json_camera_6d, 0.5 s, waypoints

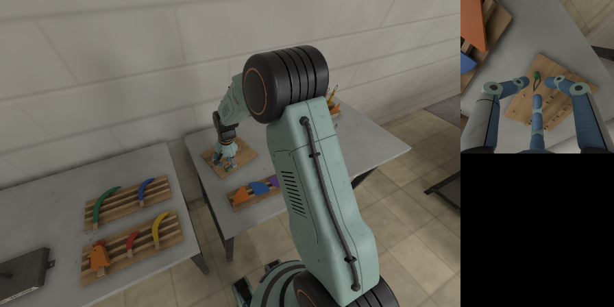R -18 44 811, -1 64 77, -61 -61 50, 30, tips 0 -24 147, 19 12 146, -20 12 146. Base. Camera 720, 0 -65 -76
{"arm": {"position": [-0.018, 0.044, 0.811], "rotation": [-0.789, 0.470, -0.396, -0.614, -0.610, 0.500], "gripper": 0.030, "thumb": [0.000, -0.024, 0.147], "index": [0.019, 0.012, 0.146], "middle": [-0.020, 0.012, 0.146]}, "base": [0.000, 0.000, 0.000]}

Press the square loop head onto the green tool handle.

{"arm": {"position": [-0.016, 0.073, 0.847], "rotation": [-0.781, 0.478, -0.402, -0.625, -0.603, 0.496], "gripper": 0.031, "thumb": [0.000, -0.025, 0.146], "index": [0.020, 0.012, 0.146], "middle": [-0.020, 0.011, 0.146]}, "base": [0.000, 0.000, 0.000]}
